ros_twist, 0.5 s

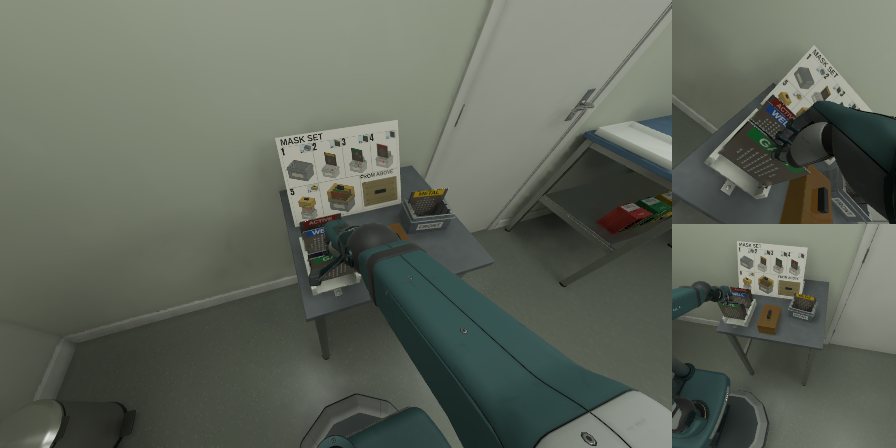R 59 523 167, 0 8 -100, 4 100 8, 0, tips 15 41 124, 24 53 126, 7 53 126. Base. Head 71 50. Camera -35 246 626, 21 61 -77, 95 -33 0

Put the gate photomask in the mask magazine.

twist: {linear: {x: 0.024, y: 0.021, z: 0.191}, angular: {x: 0.00, y: 0.00, z: -0.04}}
gripper: {position: 0.000}
thumb: {thumb_x: 0.000, thumb_y: 0.000, thumb_z: 0.000}
index: {index_x: 0.000, index_y: 0.000, index_z: 0.000}
middle: {middle_x: -0.002, middle_y: -0.002, middle_z: -0.002}
cmd_vel: {linear: {x: 0.000, y: 0.000}, angular: {z: 0.000}}
head: {pan: 0.00, tilt: 0.00}
